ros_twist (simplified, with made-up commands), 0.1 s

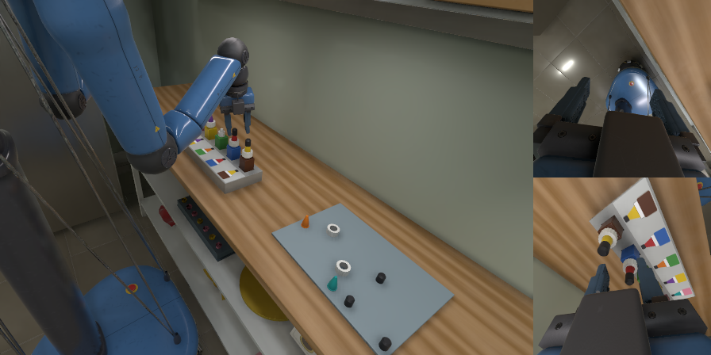R 458 -51 169, 16 8 -98, -90 42 -11, 44. L 227 449 116, 3 3 -100, 66 -75 -1, 94. Base. Camera 9 -704 555, 55 61 -57, 78 -61 10

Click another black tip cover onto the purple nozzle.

right_twist: {linear: {x: -0.027, y: -0.242, z: -0.008}, angular: {x: -0.12, y: -0.02, z: 0.20}}
right_gripper: {position: 0.044}
left_twist: {linear: {x: 0.000, y: 0.000, z: 0.000}, angular: {x: 0.00, y: 0.00, z: 0.00}}
left_gripper: {position: 0.094}
cmd_vel: {linear: {x: 0.000, y: 0.000}, angular: {z: 0.00}}
